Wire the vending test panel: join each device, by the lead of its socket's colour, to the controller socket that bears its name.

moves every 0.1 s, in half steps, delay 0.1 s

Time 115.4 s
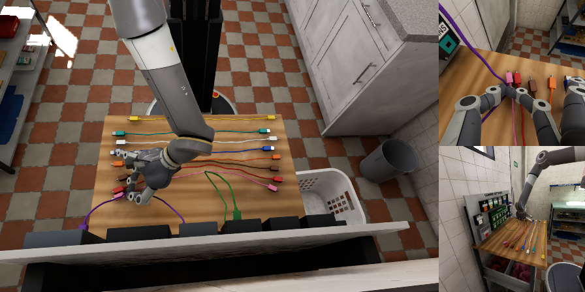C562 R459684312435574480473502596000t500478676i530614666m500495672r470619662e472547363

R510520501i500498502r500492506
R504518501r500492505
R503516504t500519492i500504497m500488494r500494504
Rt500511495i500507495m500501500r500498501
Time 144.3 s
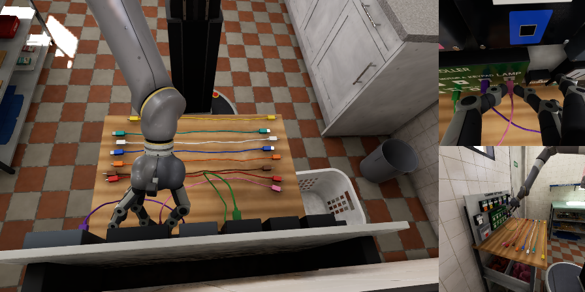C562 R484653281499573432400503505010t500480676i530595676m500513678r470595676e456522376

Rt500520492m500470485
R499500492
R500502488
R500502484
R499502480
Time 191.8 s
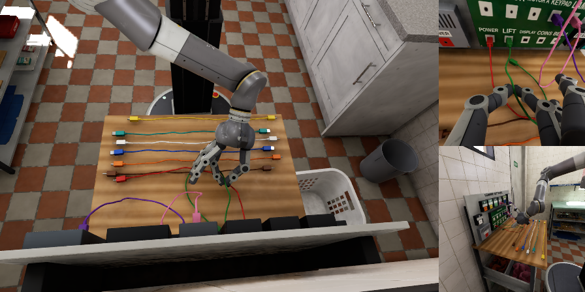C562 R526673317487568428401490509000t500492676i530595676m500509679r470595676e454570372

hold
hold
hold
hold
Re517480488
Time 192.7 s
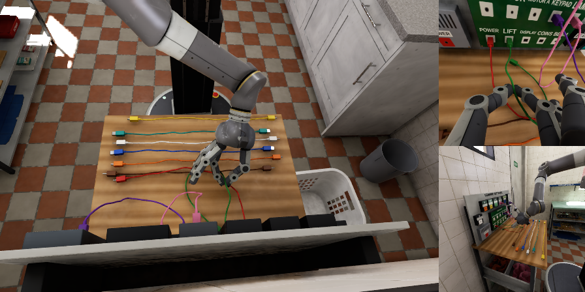C562 R527673317487568428401490509000t500492676i530595676m500509679r470595676e460562367

Re559444476
Re560448480
Re562452484
R500500500502500502500e565450486
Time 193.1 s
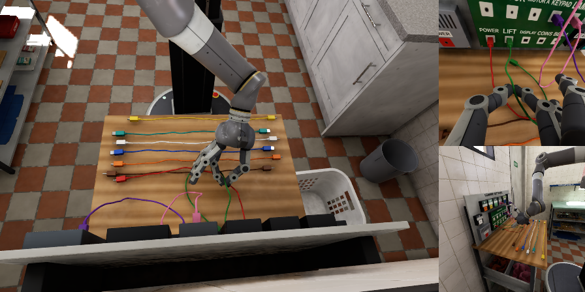C562 R527673317487568428401490509000t500492676i530595676m500509679r470595676e473550362

R500500500e569456489
Re567460491
Re568462495
Re572464499
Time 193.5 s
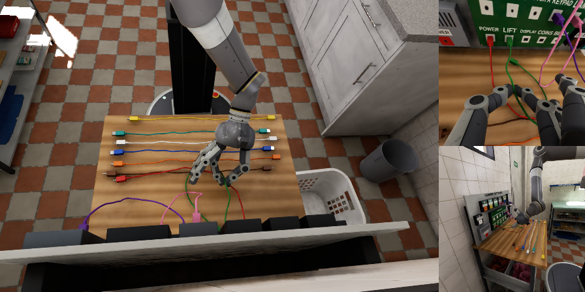C562 R527673317487568428401490508000t500492676i530595676m500509679r470595676e487540360

Re571468501
R500498500e551476501
Re524490501
hold
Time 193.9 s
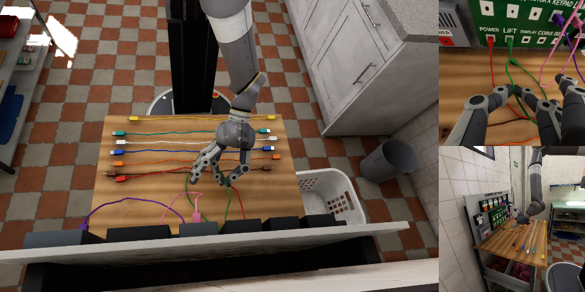C562 R527673317487568428401490508000t500492676i530595676m500509679r470595676e501533360

hold
hold
R501500504
R502502512502500498500
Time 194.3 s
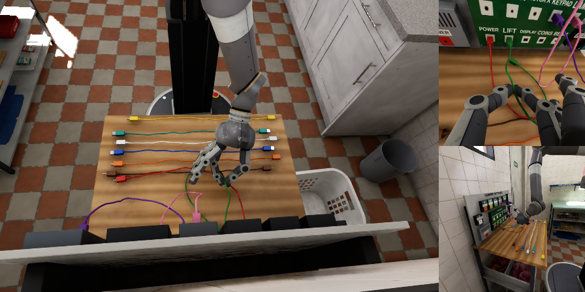C562 R527673317487568428401490508000t500492676i530595676m500509679r470595676e502533360

R503506524503500496500
R504508532503498494500
R505508542505498491500
R504510550507498489500
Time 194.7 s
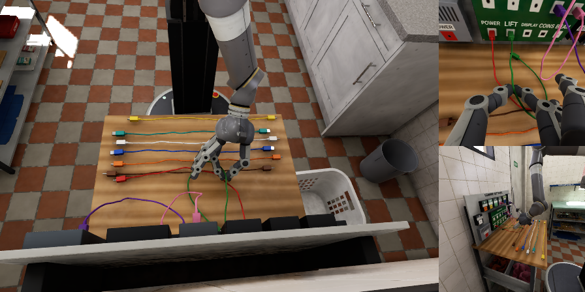C562 R527674323490571430401493508000t500492676i530595676m500509679r470595676e500533360

R505510554507498491500
R505510556507498493500
R507508554507498495500
R505506554506496497500
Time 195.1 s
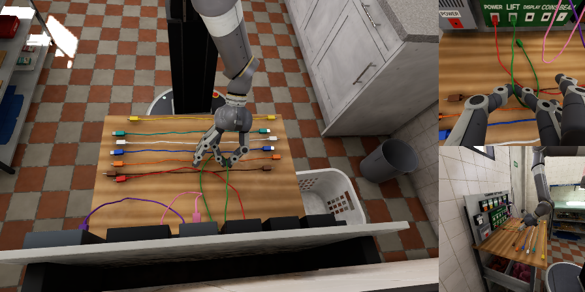C562 R529676335495575434400499506000t500492676i530595676m500509679r470595676e497535360

R504504548506496499500
R503504538
R503502526502498500500
R502502516502498500500
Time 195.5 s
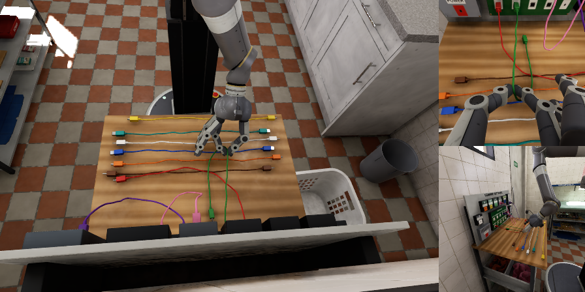C562 R530678345497577436400500504000t500492676i530595676m500509679r470595676e497536359

hold
R500500502
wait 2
R499502506
R498504514
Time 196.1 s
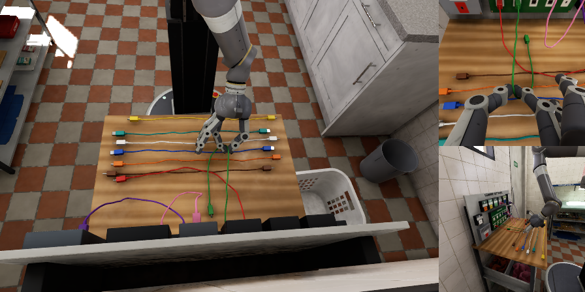C562 R530678346498577437400500503000t500492676i530595676m500509679r470595676e497537359

R499506524
R500508530
R500506528
R499504520m500482492
